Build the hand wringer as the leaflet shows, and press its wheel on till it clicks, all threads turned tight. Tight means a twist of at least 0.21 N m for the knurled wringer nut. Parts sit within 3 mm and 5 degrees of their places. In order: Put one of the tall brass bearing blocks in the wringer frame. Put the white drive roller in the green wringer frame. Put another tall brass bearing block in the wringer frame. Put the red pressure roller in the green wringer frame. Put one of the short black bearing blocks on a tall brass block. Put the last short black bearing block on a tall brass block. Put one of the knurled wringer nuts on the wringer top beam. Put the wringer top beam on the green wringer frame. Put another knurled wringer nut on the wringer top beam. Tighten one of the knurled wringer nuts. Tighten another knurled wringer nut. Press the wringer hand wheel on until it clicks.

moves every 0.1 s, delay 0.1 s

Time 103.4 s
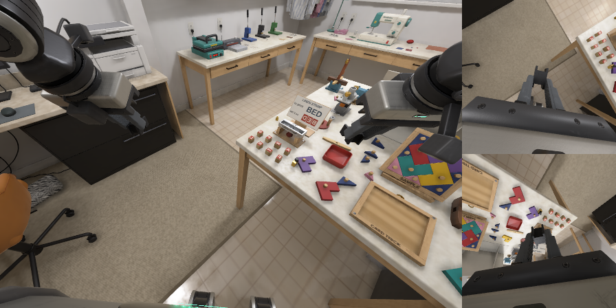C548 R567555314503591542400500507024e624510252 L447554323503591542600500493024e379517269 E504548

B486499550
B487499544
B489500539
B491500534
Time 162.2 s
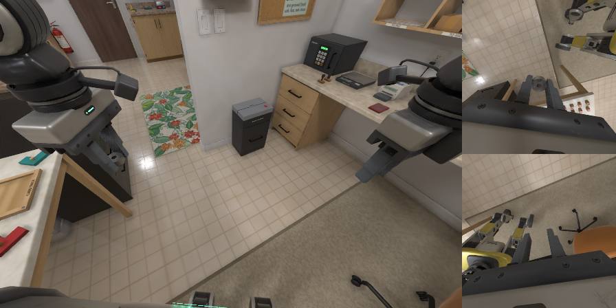C548 R565560292500600500594500535033e624511252 L445559300500600500492500400027e379516272 E504548

B576505577
B576505576
B575505575
B574505575
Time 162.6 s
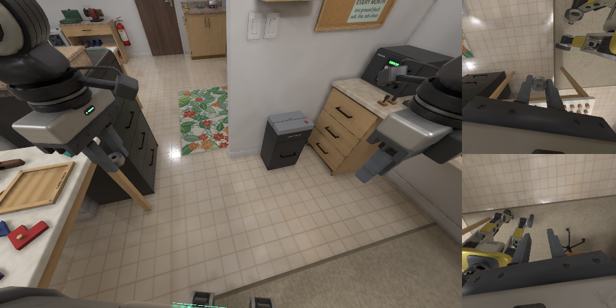C548 R565560292500600500594500535033e624511252 L445559300500600500492500400027e379516272 E504548

B573505574
B571505573
B570505571
B569505570
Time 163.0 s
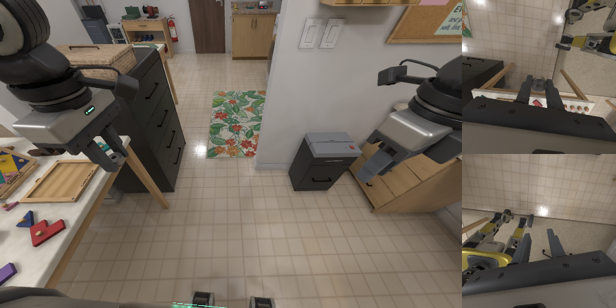C548 R565560292500600500594500535033e624511252 L445559300500600500492500400027e379516272 E504548

B568504568
B566504567
B564504565
B562504563
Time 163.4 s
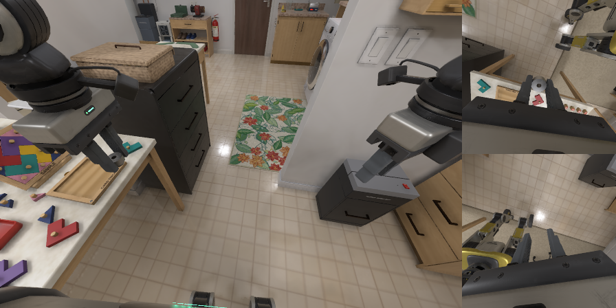C548 R564560292500600500594500535033e624511252 L445559300500600500492500400027e379516272 E504548

B559503560
B557503558
B555503556
B553502554
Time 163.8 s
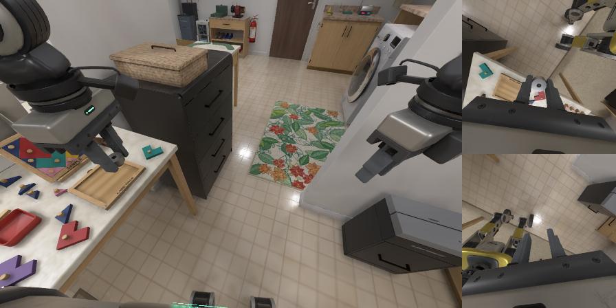C548 R565560292500600500594500535033e624511252 L445559300500600500492500400027e379516272 E504548

B551502551
B548502548
B545502545
B542502543
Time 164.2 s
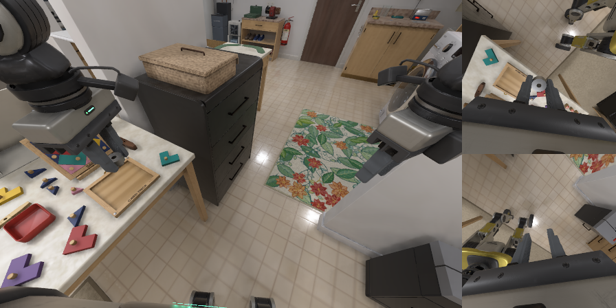C548 R565560292500600500594500535033e624511252 L445559300501600500492500400027e380516272 E504548

B539502540
R500500499 L500500500 B536501537
B533501533
B530501530
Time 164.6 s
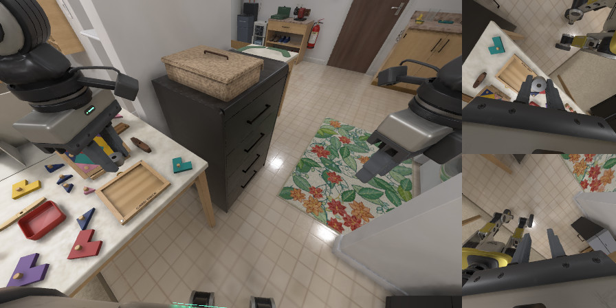C548 R565560292500600500594500535033e624511252 L445559300501600500492500400027e380516272 E504548

B527500527
B523500524
B520500520
B517501517
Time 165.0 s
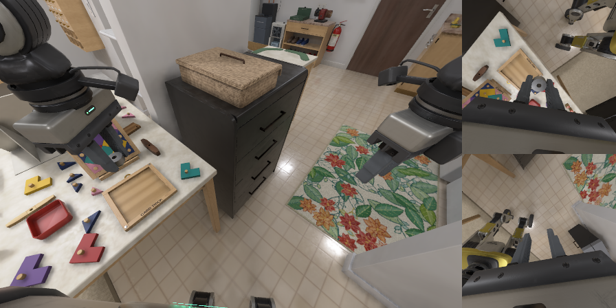C548 R565560292500600500594500535033e624511252 L445559300500600500492500400027e380516272 E504548

R501500499 L501500500 B514500514
B510500510
B506500506
B503500503
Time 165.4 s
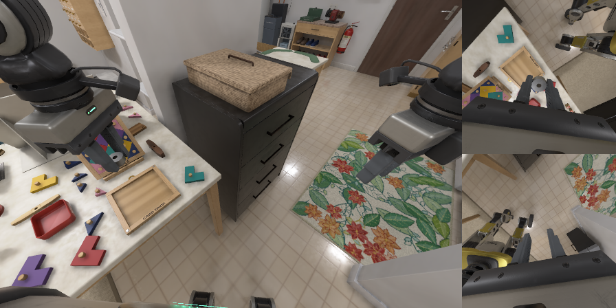C548 R565560292500600500594500535033e624511252 L446559300500600500492500400027e380516272 E504548

R499499500 B504500508
B511500521
B521501539
L499501502 B528501553
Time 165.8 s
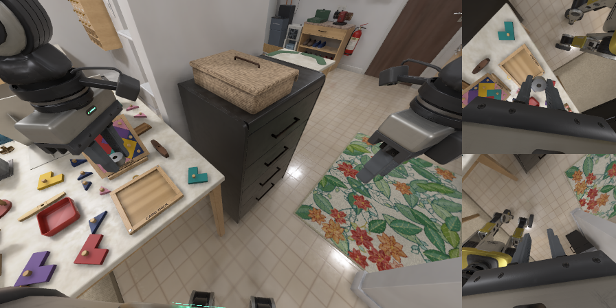C548 R565560292500600500594500535033e624511252 L446559300500600500492500400027e380516273 E504548

R499501502 L498501501 B532502561
B532502561
R499500500 B528501553
B521501540
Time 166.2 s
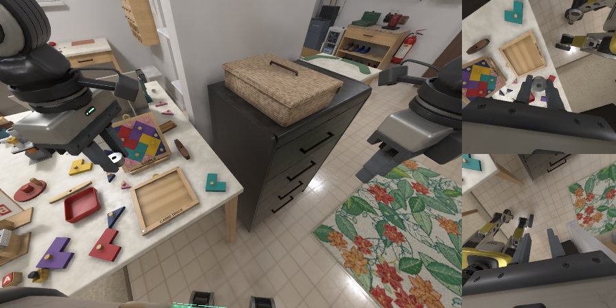C548 R565560292500600500594500535033e625511252 L445560300501600500492500400027e380516272 E504548

L501499499 B512500522
R501499498 L501499499 B503500507
B500500501
R501500498 B500500502
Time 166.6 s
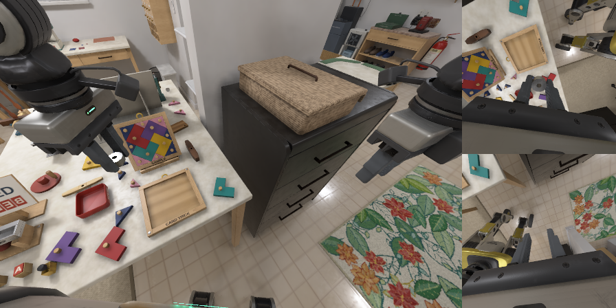C548 R565560292500600500594500535033e624511252 L446559300500600500492500400027e380516273 E504548

B502500504
B503500506
B504500507
B505500509
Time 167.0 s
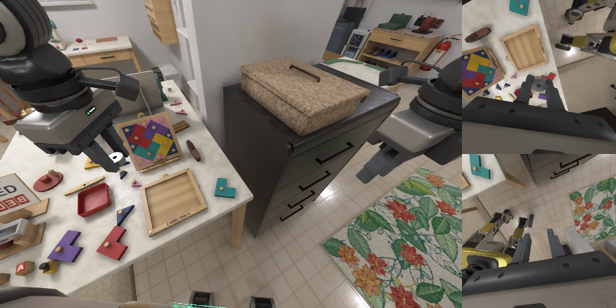C548 R565560292500600500594500535033e624511252 L446559300500600500492500400027e380516272 E504548

B506500510
B507500512
B507500513
B507500514
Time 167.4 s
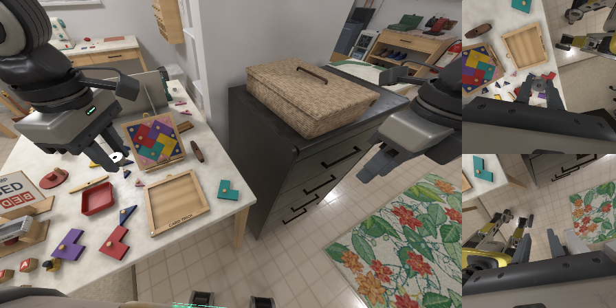C548 R565560292500600500594500535033e624511252 L446559300500600500492500400027e380516272 E504548

B507500514
B508500515
B509501516
B509501517
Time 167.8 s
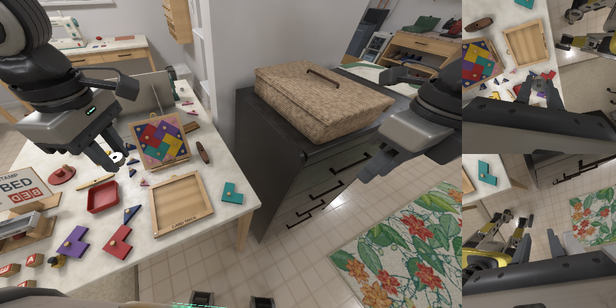C548 R565560292500600500594500535033e624511252 L446559300500600500492500400027e380516272 E504548

B509500517
B509500517
B509500517
B509500518
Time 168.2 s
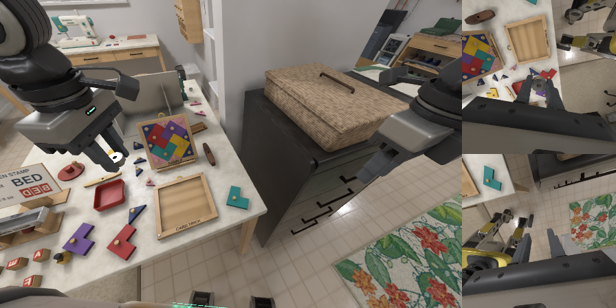C548 R565560292500600500594500535033e624511252 L446559300500600500492500400027e380516272 E504548

B509500518
B509500518
B509500517
B509500516
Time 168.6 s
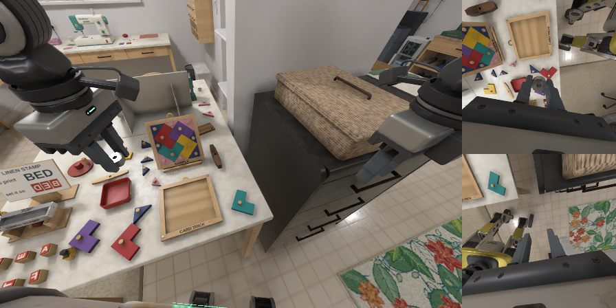C548 R565560292500600500594500535033e625511252 L446559300500600500492500400027e380516272 E504548

B508500516
B508500515
B508500514
B507500513
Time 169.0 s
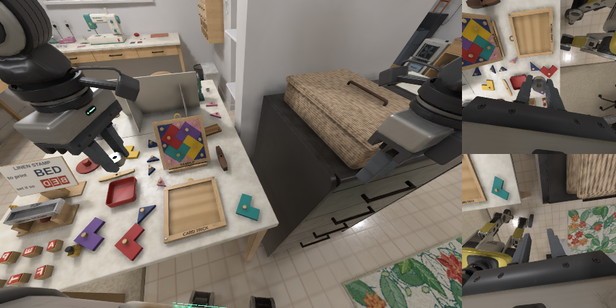C548 R565560292500600500594500535033e625511252 L446559300501600500492500400027e380516273 E504548

B506500513
B506500511
B505500510
B504500508
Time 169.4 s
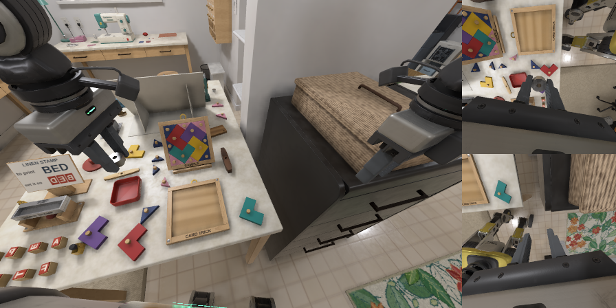C548 R565560292500600500594500535033e625511252 L446560300500600500492500400027e380516272 E504548

B504500507
B503500506
B502500505
hold
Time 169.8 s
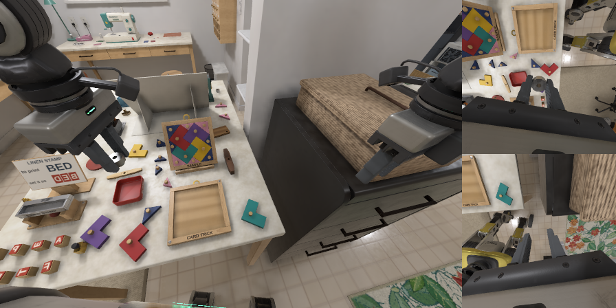C548 R565560292500600500594500535033e625511252 L446560300500600500492500400027e380516272 E504548

B501500501
hold
hold
hold
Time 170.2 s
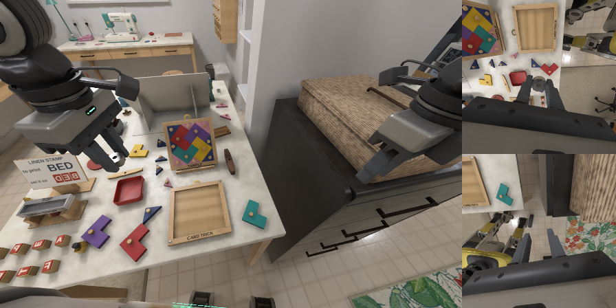C548 R565560292500600500594500535033e625511252 L446560300500600500492500400027e380516272 E504548

hold
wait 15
B497500504
B487500518
B475499534
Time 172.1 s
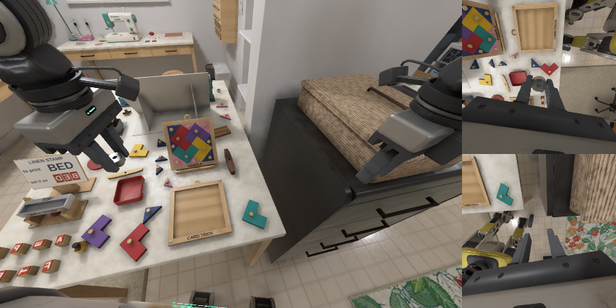C548 R565560292500600500594500535033e624511252 L446560300500600500492500400027e379516270 E504548

B467499544
R499499498 L499499497 B469499542
B480499528
B494500511
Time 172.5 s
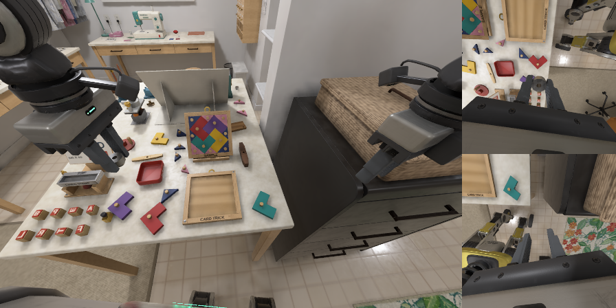C548 R565560292500600500594500535033e625511253 L446559300501600500492500400027e380516271 E504548

L502501504 B501500506
B503500513
R500500499 B502500524
L499499498 B502500533
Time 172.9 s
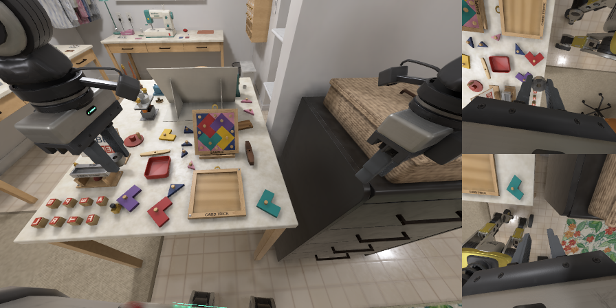C548 R565560292500600500594500535033e624511253 L446560300500600500492500400027e379516271 E504548

R500500500 B501500541
R499500501 B502500548
B502500555
L499500500 B502500561
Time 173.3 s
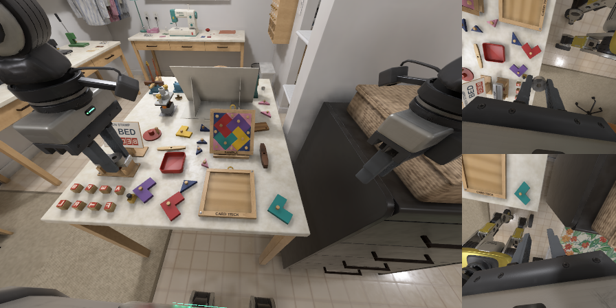C548 R565560292500600500594500535033e624511255 L446559300500600500492500400027e379516270 E504548

B503500567
B503500572
B503501576
B503501578
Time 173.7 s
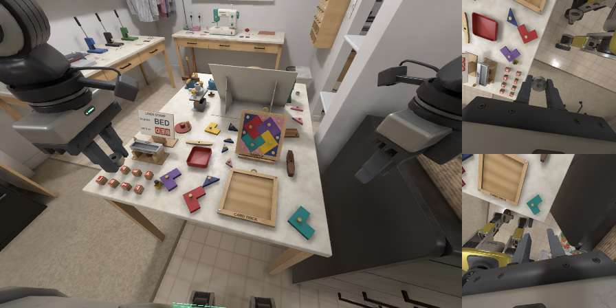C548 R564560292500600500594500535033e623511256 L445559300500600500492500400027e378516269 E504548

B504500580
B504500582
B504500583
B503500582
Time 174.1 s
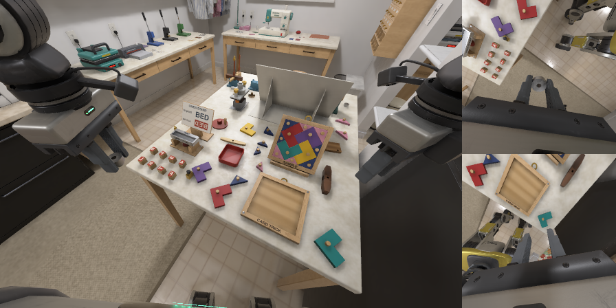C548 R564560292500600500594500535033e623511256 L445559300500600500492500400027e378516268 E504548

B503500580
R500500500 B504500578
B504500575
B503501571
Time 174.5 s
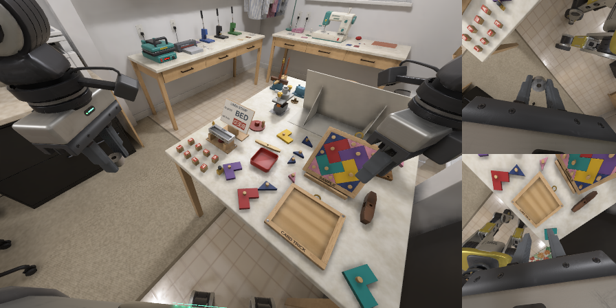C548 R564560292500600500594500535033e623511256 L445559300501600500492500400027e378516269 E504548

B503501565
B502500560
R501500500 B502500553
B502500546
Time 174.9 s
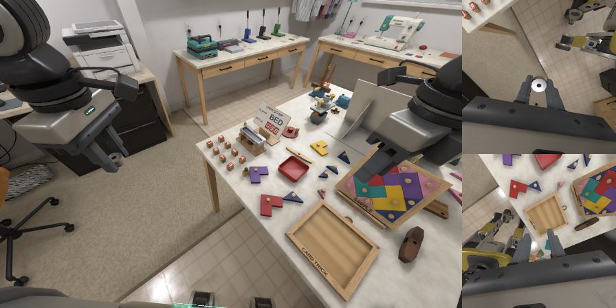C548 R564560292500600500594500535033e624511255 L445560300501600500492500400027e379516270 E504548

B502500539
B501500531
L501500500 B501500523
R501500499 B501500514
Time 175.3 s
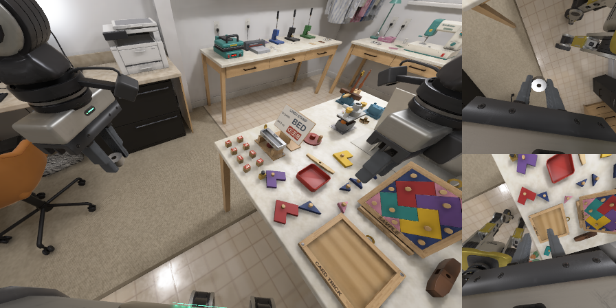C548 R565560292500600500594500535033e624511253 L445560300501600500492500400027e379516271 E504548

R501500499 L501500501
hold
hold
hold
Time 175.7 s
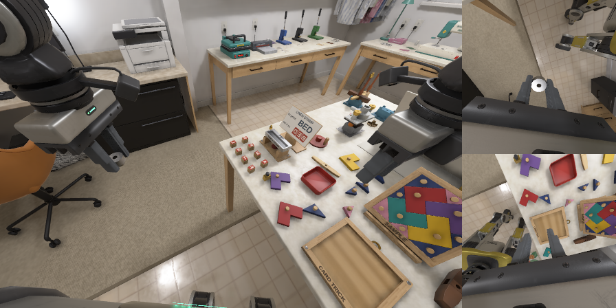C548 R565560292500600500594500535033e624511252 L446560300500600500492500400027e380516273 E504548

hold
hold
R500505500e500505500 L500504500e500504500
R500512500e500512500 L500512500e500512500
R500520500e500519500 L500520500e500519500
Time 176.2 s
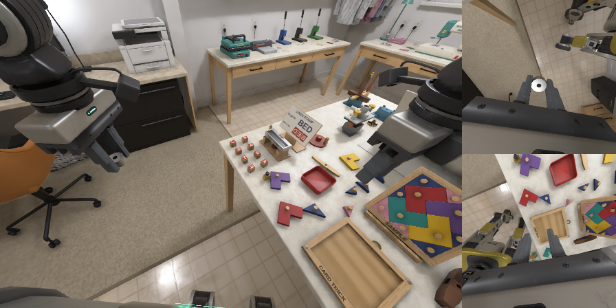C548 R565560292500600500594500535033e625511252 L446560300500600500492500400027e380516273 E504548

R500525500e500522500 L500525500e500523500
R500526500e500523500 L500525500e500523500
R500524500e500523500 L500524500e500523500
R500522500e500523500 L500522500e500522500
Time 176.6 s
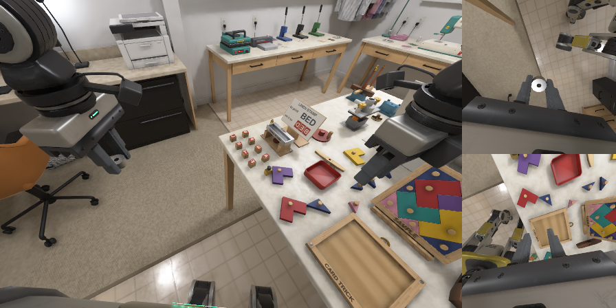C548 R565562292500600500594500535033e625512252 L446561300500600500492500400027e380517272 E504548

R500521500e500522500 L500521500e500522500
R500519500e500521500 L500519500e500521500
R500514500e500519500 L500514500e501519501
L500506500
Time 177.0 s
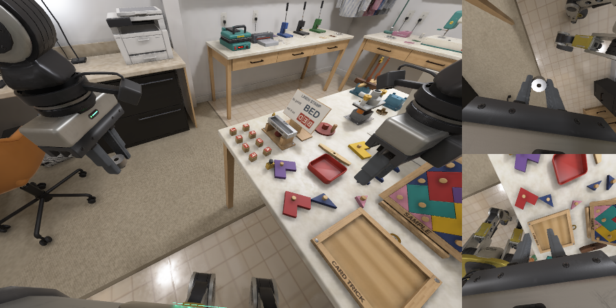C548 R565560292500600500594500535033e625512252 L446560300501600500492500400027e380517272 E504548

R500501500
R500500500
hold
hold
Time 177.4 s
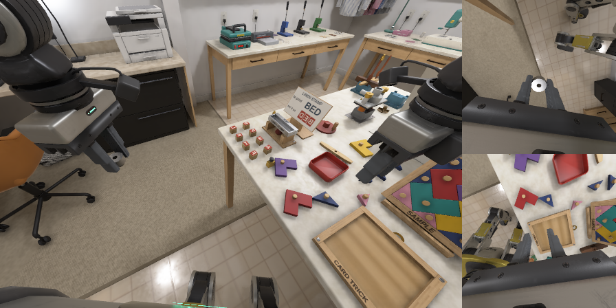C548 R565560292500600500594500535033e625512252 L446560300500600500492500400027e380517273 E504548

R511501499500507500540
R525500498500515500540
R542500496500525500531
R555500495500533500500
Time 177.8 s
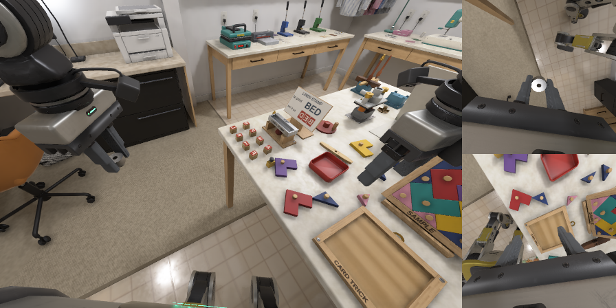C548 R575560291500600500599500514078e628517243 L446560300501600500492500400027e380517272 E504548

R562500495500537500500
R564500495500539499500
R564500495500539499500
R564500495500539499500
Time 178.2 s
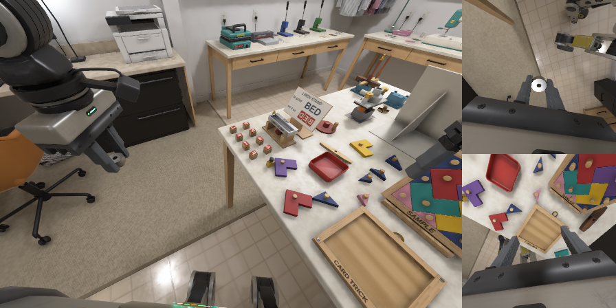C548 R602560289499600500591501458085e630528226 L446560300501600500492500400027e380517273 E504548

R565500495499539499500e497516481
R565500495499539499500
R564500495500539499500
R564500495500538499500
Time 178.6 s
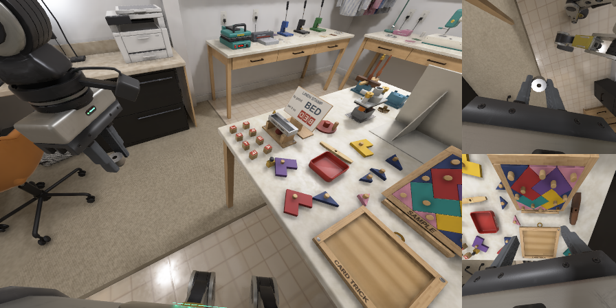C548 R630560286499600500553500415085e629533219 L446559300501600500492500400027e380517273 E504548

R564500495500538499500
R565500495500539499500
R565500496500539499500
R564500496500538499500
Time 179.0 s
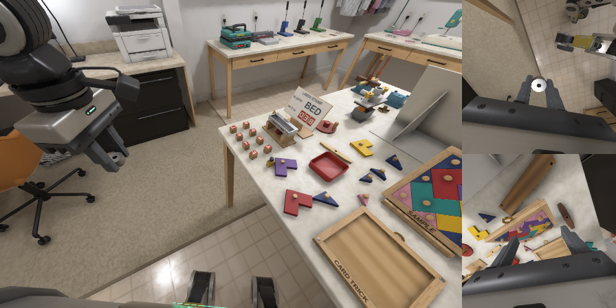C548 R657560283499600500498500400085e630530222 L446559300501600500492500400027e380517273 E504548

R560502496500537498500
R556505497500536498500
R548519498500537499500
R538535499500537499500
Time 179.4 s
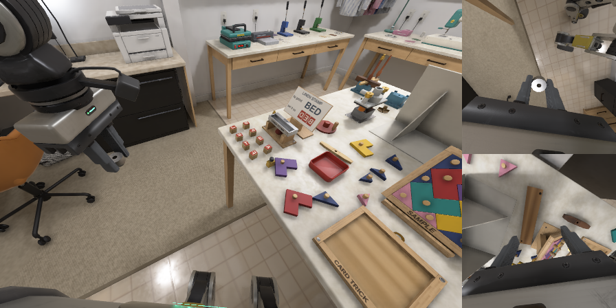C548 R681564281499600500445499416085e630525233 L446560300501600500492500400027e380517273 E504548

R525542499500528498500
R514539500500517498500
R506529501500508499500e499502507
R502517502e499500504
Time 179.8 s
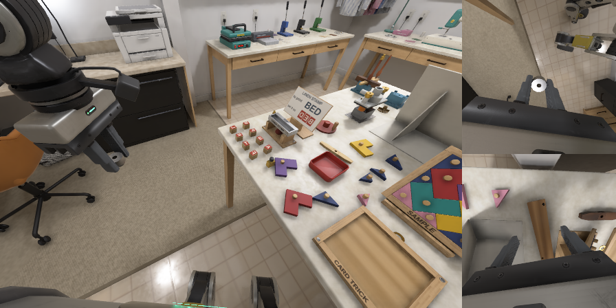C548 R688580280500600500423500436085e630526238 L446560300500600500492500400027e380517273 E504548

R500507502e500499501
hold
R500500500
hold
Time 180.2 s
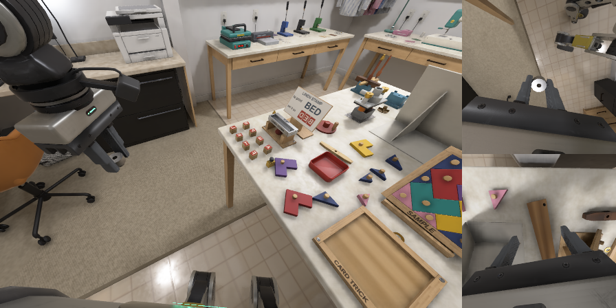C548 R688582280500600500423500436085e630526238 L446560300500600500492500400027e380517273 E504548

hold
hold
R500510500500500500492
R500521499
R501536497500501500500
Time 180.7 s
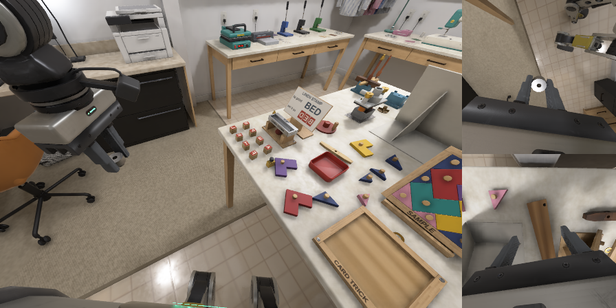C548 R688585280500600500423500436085e630527238 L446560300501600500492500400027e380517273 E504548

R501546496
R501545497
R501537499
R500528500
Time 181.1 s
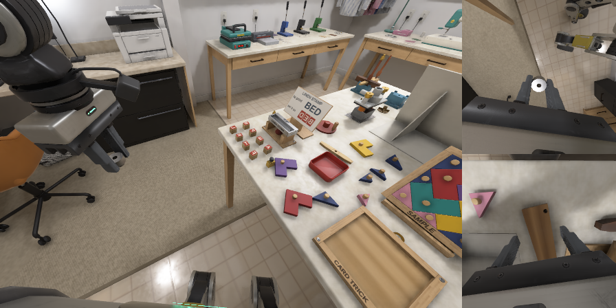C548 R688603279500600500423500437077e629532242 L446560300500600500492500400027e380517273 E504548

R500522500
R501515500
R500509500
hold
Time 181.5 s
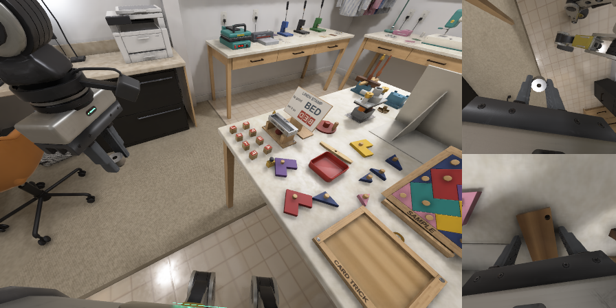C548 R688612279500600500423500437077e628536245 L446560300500600500492500400027e380517273 E504548

R500501500
hold
R500500500500500500460
R500500500500500500460
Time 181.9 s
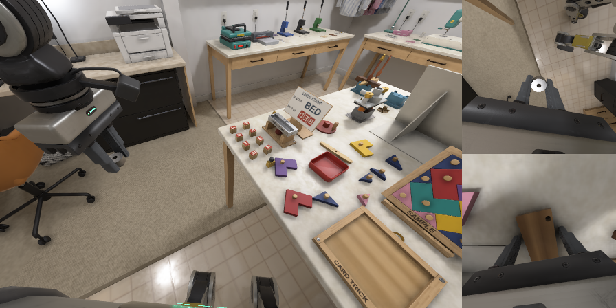C548 R689612279500600500423500437074e628536246 L446560300500600500492500400027e380517273 E504548

R500500500500500500460
R500500500500500500490
R500500500500500500490
R500500500500500500490
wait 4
R500494500
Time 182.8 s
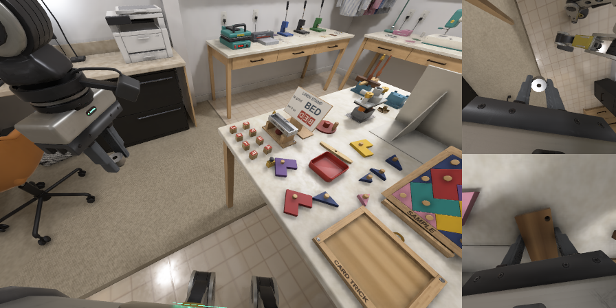C548 R689612279500600500423500437058e628536246 L446560300500600500492500400027e380517273 E504548

R500486500500501500500
R501473499500504500500
R501461498500507500500
R501454497501510501500
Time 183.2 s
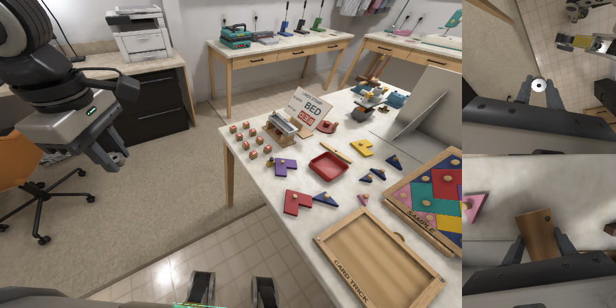C548 R689601279501600500419500441058e629531241 L446560300500600500492500400027e380517273 E504548

R501451496501512501500
R500448496500509500500
R498445497500505500500
R496443497
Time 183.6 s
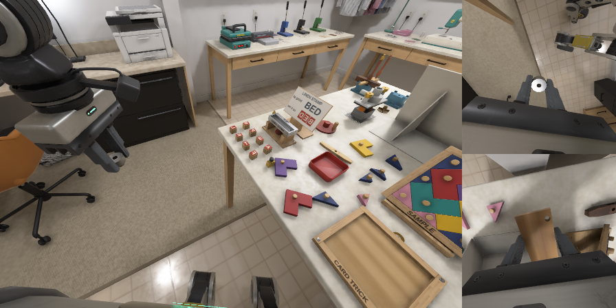C548 R689579277500600500412501452058e630526235 L446560300500600500492500400027e380517273 E504548

R491444498
R478451501500498501500
R463461504500496500500
R451478505500494500500
